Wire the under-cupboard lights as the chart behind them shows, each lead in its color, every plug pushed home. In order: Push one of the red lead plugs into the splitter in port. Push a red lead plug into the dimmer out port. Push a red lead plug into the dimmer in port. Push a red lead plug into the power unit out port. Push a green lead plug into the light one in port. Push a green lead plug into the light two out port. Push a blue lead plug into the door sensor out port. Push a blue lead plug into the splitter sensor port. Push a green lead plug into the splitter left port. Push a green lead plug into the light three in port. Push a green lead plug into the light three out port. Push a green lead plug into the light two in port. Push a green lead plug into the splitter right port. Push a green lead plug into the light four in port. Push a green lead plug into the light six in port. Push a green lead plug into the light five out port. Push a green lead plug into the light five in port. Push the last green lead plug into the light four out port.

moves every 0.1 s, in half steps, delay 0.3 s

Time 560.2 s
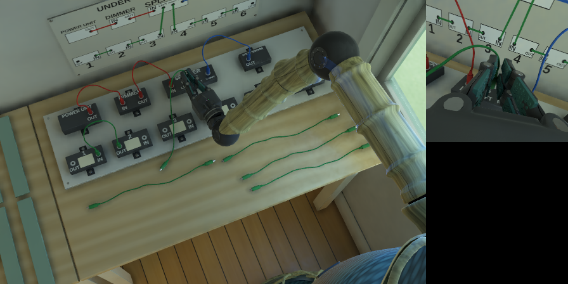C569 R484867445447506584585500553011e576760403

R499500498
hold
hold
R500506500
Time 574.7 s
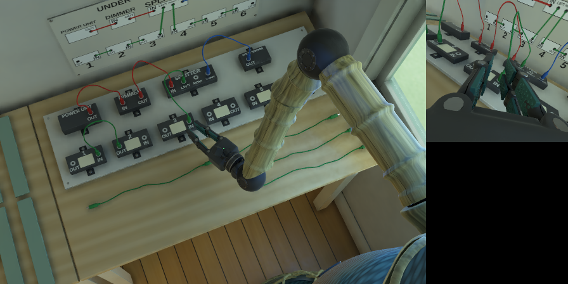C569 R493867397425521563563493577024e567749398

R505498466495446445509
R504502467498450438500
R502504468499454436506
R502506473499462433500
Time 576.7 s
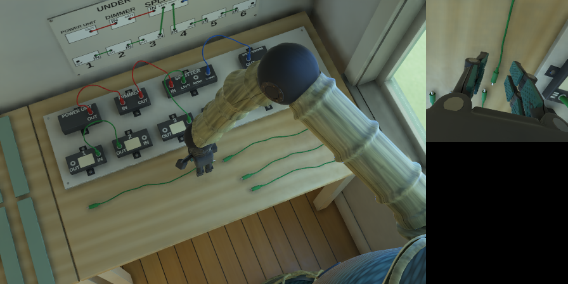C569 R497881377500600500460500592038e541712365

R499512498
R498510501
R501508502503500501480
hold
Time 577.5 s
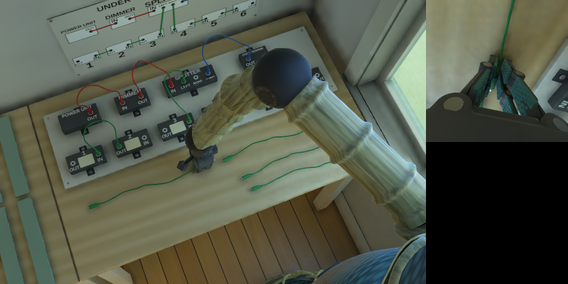C569 R498887378500600501459499591012e539718366

hold
R496476505501500502500
R491454512501504509500
R479446524503516528500
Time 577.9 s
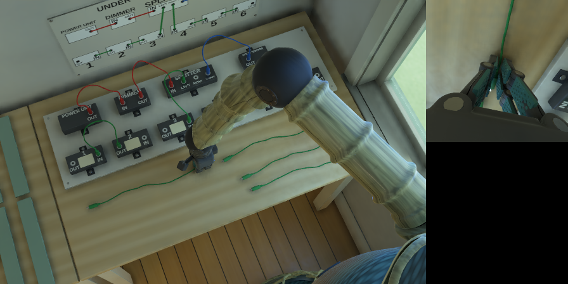C569 R498887378500600500459500591011e539718366

R471450536506526548500
R465460542507530561500
R465470542508534568500e546498545
R465476539511536568500e547524558
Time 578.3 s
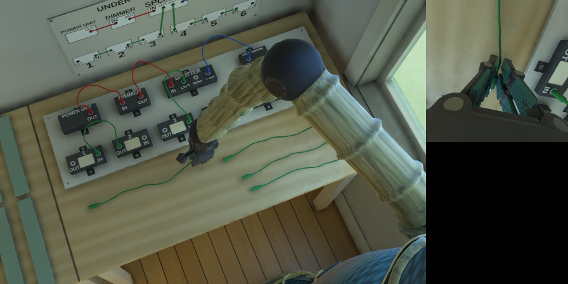C569 R494878382486599503467492594011e543711367

R467478538511536568500e546546565
R468482533509534569500e544570569
R469486530509534569500
R471486529511536568500
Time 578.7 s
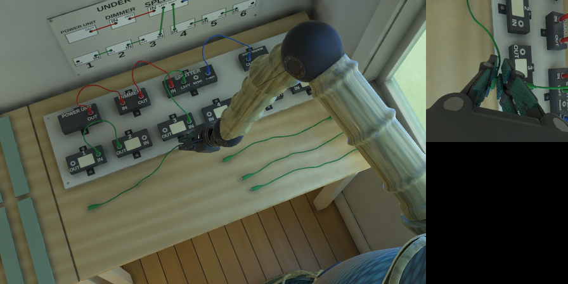C569 R486871391443580518500478598011e552709376

R473486528511536568500e534624557
R474488523510534567500e523634542
R475492520509532562500e511632526
R474502518509526553500e499620510
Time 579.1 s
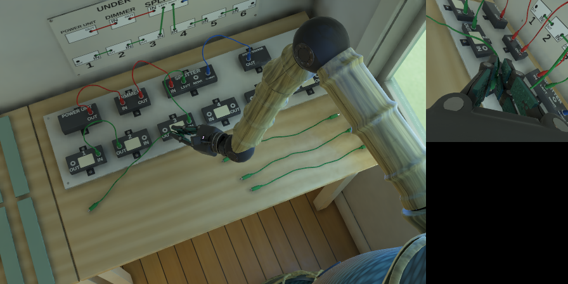C569 R479867397419543540535481592011e561727390

R474512518506520541500
R478520513504512523500
R482522509
R490516503501500502500
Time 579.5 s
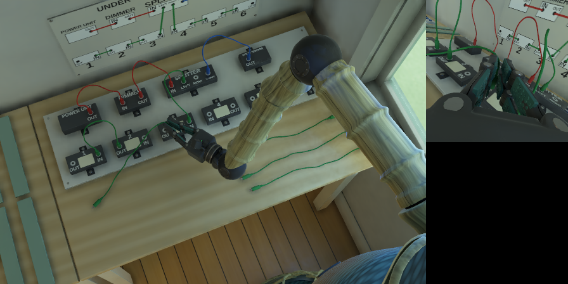C569 R473866402419507559559497581011e564752396

R497506502
hold
hold
R501502497
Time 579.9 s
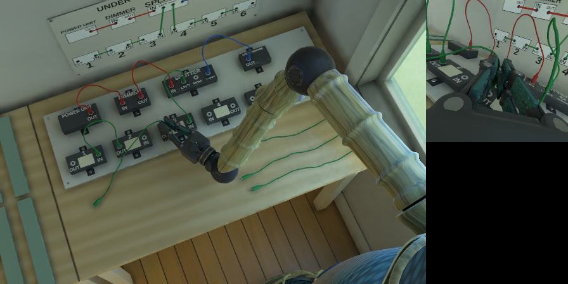C569 R469870404421500562562500579011e563763395

R500504496
R498510497
R499514498
R500516500
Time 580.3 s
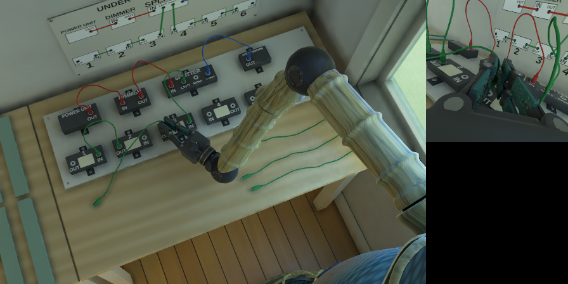C569 R469870404421500562562500579011e563764395

R502518499
R502520499
R500524500
R500524500
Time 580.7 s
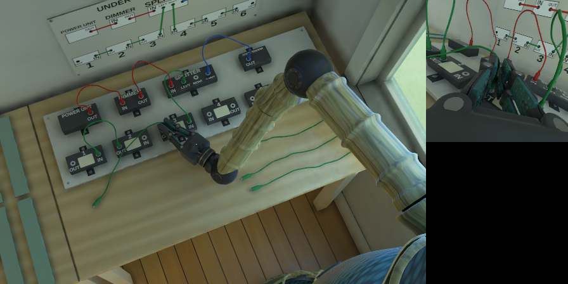C569 R469873404421499562562500579011e562766394

hold
R499510498
R499502498
R502500499
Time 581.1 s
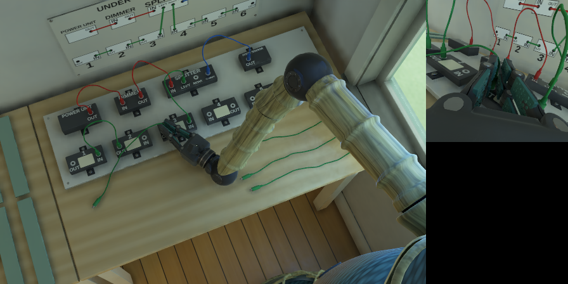C569 R469874404421498562562500579011e562769394

hold
hold
R501500497499500498513
hold
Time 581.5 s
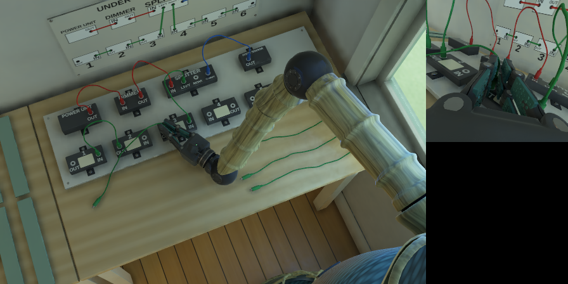C569 R469874404421499562562500579011e562768394

hold
hold
hold
R502500499e496498498
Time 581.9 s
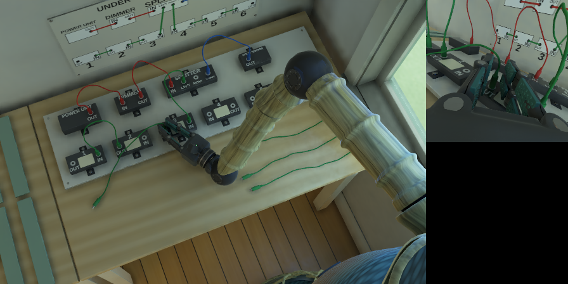C569 R469874404421500562562500579024e562768394

R509500495e496498498
R514500489
R513492483
R505480478498502501500
R490472464486510499500
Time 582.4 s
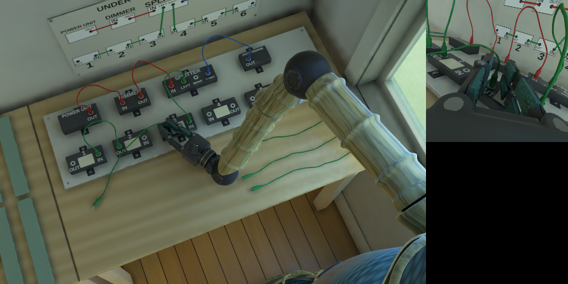C569 R470874403421500562562500579024e562767394

R474470445466522495500
R458474434453534491500e490474495
R447482436444538489500e485488490
R438490439440540489500e485496490
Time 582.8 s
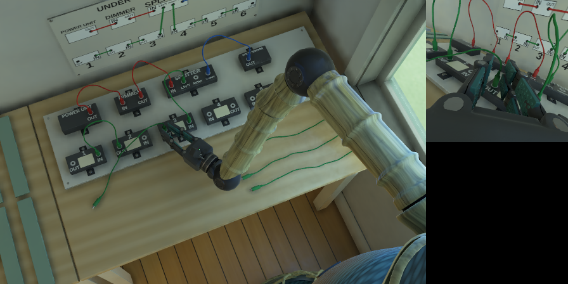C569 R472872399422502563563501578024e563764395

R435494446438540490500e480510486
R432494445440540489503
R431494448440540489500
R432500445438540490506
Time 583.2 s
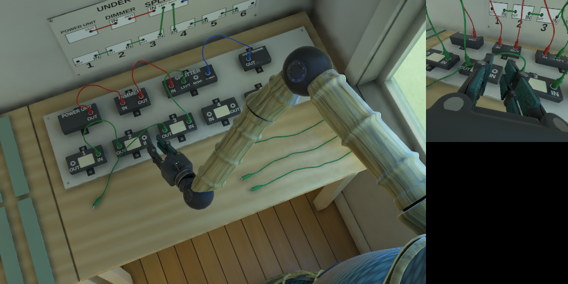C569 R462867386441532574581521555024e560761393

R430502449438540490500
R430506449440540489506
R429510452441540491500
R429514452444538492503
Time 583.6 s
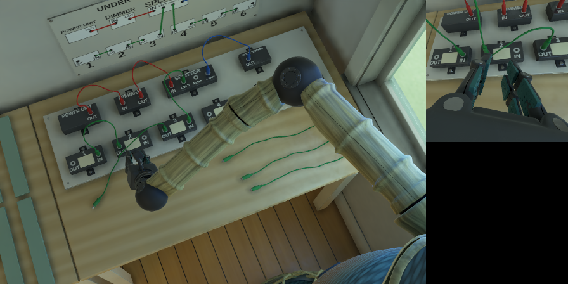C569 R447866374467568565594531515030e554767389

R434518456445536491500
R443526460452530494500
R453534468465524496500
R466536478477516497500
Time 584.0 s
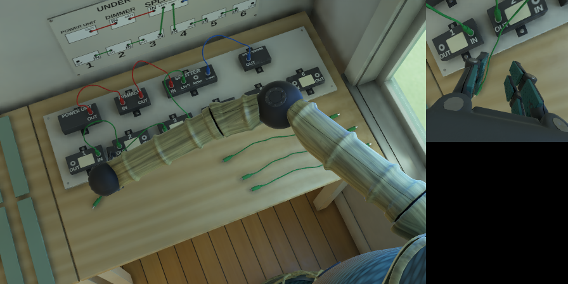C569 R431868363490594534594520473042e545780378

R481534488
R493526497
R500512500501500502500
hold
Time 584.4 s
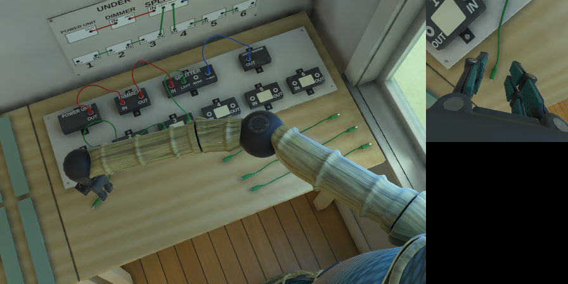C569 R418874354500600501586500448043e535791364

hold
R502516496502502499478
R503532493
R503532493501502502500
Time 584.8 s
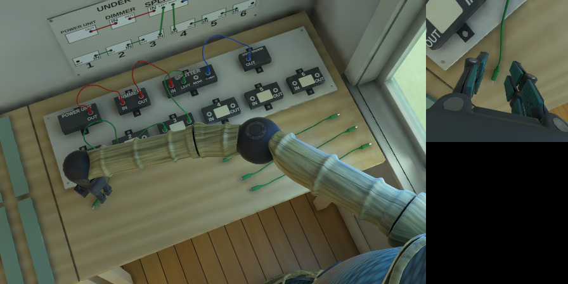C569 R417878353500600500585500448043e535793362

R502522499
R503516501
R502514499
R499512498
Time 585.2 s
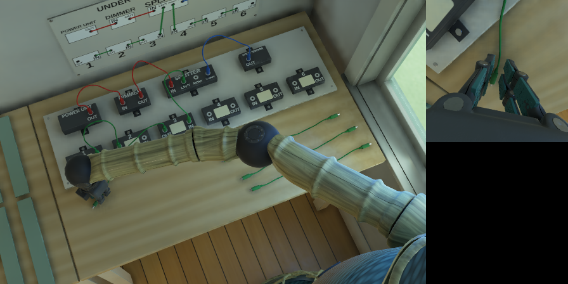C569 R418883352499600501585501447021e535795361

R499508498500500500480
R500502500
hold
hold
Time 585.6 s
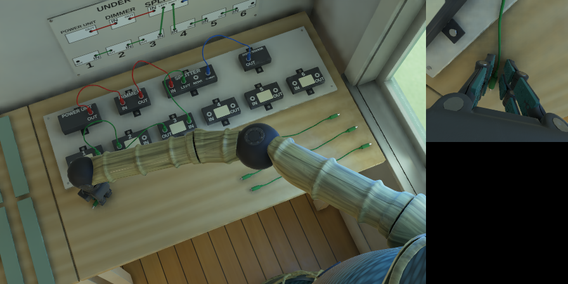C569 R418886352499600501585501447021e534797360

hold
hold
R504476502502500499500
R510454508507496500500
R523442523524486502500
